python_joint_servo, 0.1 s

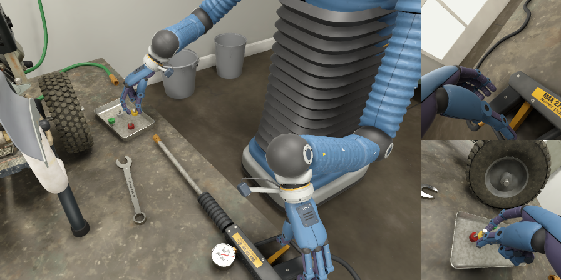R joints 40 35 -45 111 12 -83 68, 726 -173 71, 8 9 -99, 95 -30 5, 0, tips 24 48 143, 24 82 143, 6 30 68, -8 29 61. L joints 20 10 9 109 -28 -106 60, 635 491 52, 0 0 -100, -15 -99 0, 77, tips 15 4 142, 23 -88 142, 6 -88 142, -10 -88 137. Torso joints 218. Camera 945 675 676, -38 -64 -67, -86 51 -1
right.servo_j([0.690, 0.604, -0.786, 1.937, 0.203, -1.457, 1.179])
right.gripper.move(0.000)
right.move_thumb(0.024, 0.048, 0.143)
right.move_index(0.024, 0.082, 0.143)
right.move_middle(0.006, 0.030, 0.068)
right.move_ring(-0.008, 0.029, 0.061)
left.servo_j([0.355, 0.168, 0.164, 1.901, -0.494, -1.848, 1.045])
left.gripper.move(0.077)
left.move_thumb(0.015, 0.004, 0.142)
left.move_index(0.023, -0.088, 0.142)
left.move_middle(0.006, -0.088, 0.142)
left.move_ring(-0.010, -0.088, 0.137)
torso.move(0.218)

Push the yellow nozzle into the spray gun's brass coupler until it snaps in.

right.servo_j([0.753, 0.570, -0.866, 1.920, 0.161, -1.574, 1.091])
right.move_thumb(0.025, 0.053, 0.142)
right.move_index(0.024, 0.077, 0.142)
left.servo_j([0.351, 0.164, 0.164, 1.896, -0.498, -1.844, 1.052])
